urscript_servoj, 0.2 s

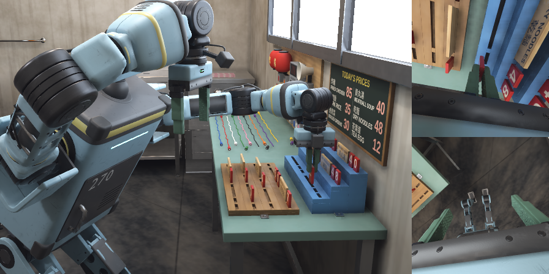R joints 160 30 -86 98 -53 106 -105, 415 -120 333, 0 0 -100, 0 -100 0, 110. L joints 124 47 -83 80 90 -99 -31, 593 335 103, 0 0 -100, 90 43 0, 7. Torso joints 336. Base. Camera 795 -901 541, -39 88 -27, 91 41 -1
servoj([2.7851, 0.5236, -1.5023, 1.7088, -0.9306, 1.8574, -1.8405]) # right
rq_move(0) # right
servoj([2.1664, 0.8240, -1.4459, 1.4029, 1.5694, -1.7304, -0.5483]) # left
rq_move(239) # left
set_torso([0.336])
set_base([0.000, 0.000, 0.0000])

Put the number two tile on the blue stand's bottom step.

servoj([2.7895, 0.5218, -1.5000, 1.7053, -0.9272, 1.8613, -1.8395]) # right
servoj([2.1555, 0.7272, -1.4570, 1.2970, 1.5490, -1.7010, -0.5598]) # left
rq_move(255) # left
set_torso([0.334])
set_base([0.000, 0.000, -0.0001])
